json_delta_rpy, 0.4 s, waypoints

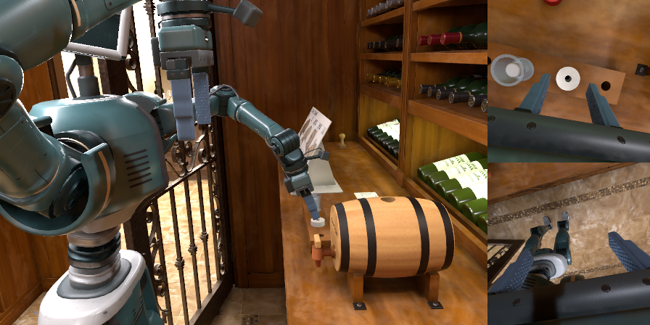R 286 -238 420, 0 0 -100, 0 -100 0, 110. L 487 268 79, 34 0 -94, 1 -100 1, 54. Base. Camera 398 -764 502, -9 96 -26, 100 8 -6

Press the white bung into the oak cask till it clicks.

{"right": {"position": {"x": 0.0, "y": 0.1, "z": 0.0}}, "left": {"position": {"x": 9.2, "y": 1.0, "z": -25.8}, "rotation": {"roll": -0.2, "pitch": 0.0, "yaw": -0.1}}}
